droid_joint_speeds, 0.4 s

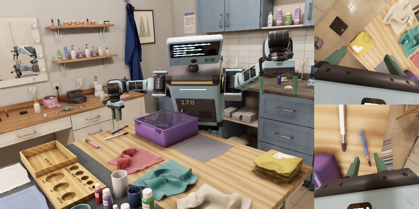R joints 141 104 -102 126 -89 100 -143, 316 -493 94, -1 0 -100, -25 -97 1, 42. L joints 153 38 -98 43 96 -103 9, 633 449 365, 25 3 -97, 10 -100 0, 110. Torso joints 364. Base. Camera 1699 342 619, -90 -35 -27, -34 94 -7

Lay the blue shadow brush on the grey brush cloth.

[-0.12, 0.04, -0.40, 0.02, -0.28, -0.45, 0.00, 0.68, -0.01, 0.01, 0.00, 0.01, 0.00, 0.01, 0.00, 0.00, 0.003, 0.000, 0.000, 0.000]
